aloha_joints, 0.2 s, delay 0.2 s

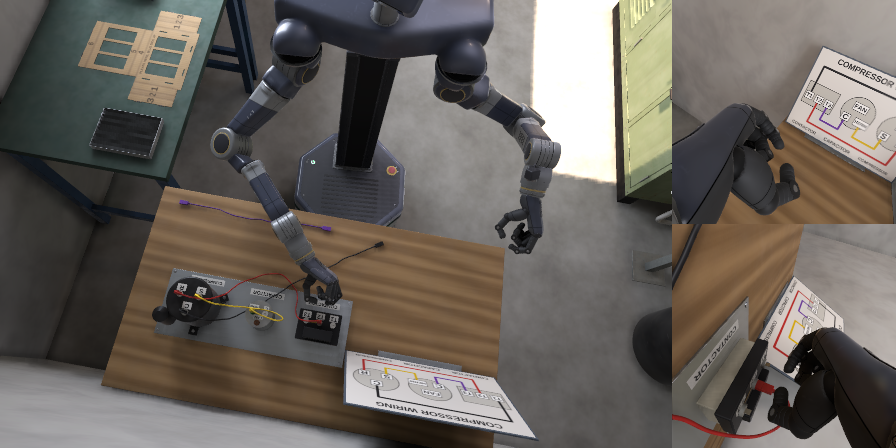R joints 39 55 -79 79 60 -22 -80, 676 -80 89, 90 -2 -44, 3 100 2, 9, tips 18 30 106, 18 64 108, 6 44 74, -10 40 66, -21 39 59. L joints 84 60 -53 112 64 -73 68, 501 362 264, 51 -57 -64, -75 -67 1, 9, tips 17 -29 106, 18 -64 107, 7 -43 74, -10 -40 66, -21 -39 59. Torso joints 541. Base. Camera 869 -80 1360, -32 2 -95, -9 99 5
[1.470, 1.049, -0.929, 1.951, 1.115, -1.274, 1.181, 0.10, 0.017, -0.029, 0.106, 0.018, -0.064, 0.107, 0.007, -0.043, 0.074, -0.010, -0.040, 0.066, -0.021, -0.039, 0.059, 0.680, 0.967, -1.388, 1.378, 1.056, -0.380, -1.389, 0.10, 0.018, 0.030, 0.106, 0.018, 0.064, 0.108, 0.006, 0.044, 0.074, -0.010, 0.040, 0.066, -0.021, 0.039, 0.059, 0.541, 0.000, 0.000, 0.000]

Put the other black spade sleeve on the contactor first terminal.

[1.469, 1.049, -0.929, 1.951, 1.114, -1.273, 1.181, 0.10, 0.017, -0.029, 0.107, 0.017, -0.064, 0.107, 0.007, -0.043, 0.074, -0.010, -0.040, 0.066, -0.021, -0.040, 0.060, 0.677, 0.967, -1.318, 1.462, 1.058, -0.614, -1.138, 0.10, 0.018, 0.030, 0.106, 0.018, 0.064, 0.108, 0.006, 0.044, 0.074, -0.010, 0.040, 0.066, -0.021, 0.039, 0.059, 0.541, 0.000, 0.000, 0.000]
